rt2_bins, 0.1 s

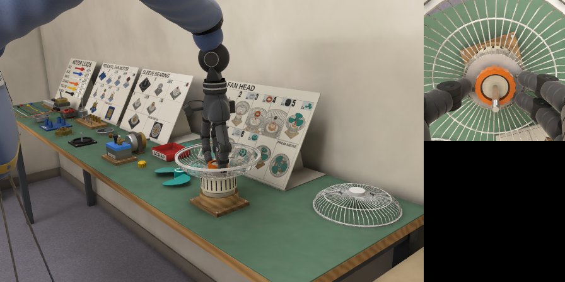R 667 -374 129, 0 0 -100, 11 99 0, 56, tips 0 -40 177, 15 38 178, -15 39 178. Base. Camera 278 -1352 490, 34 90 -28, 93 -37 -4

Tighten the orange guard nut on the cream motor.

0 129 128 128 128 128 164 161 128 128 128 128 128 128 128 128 128 128 128 128
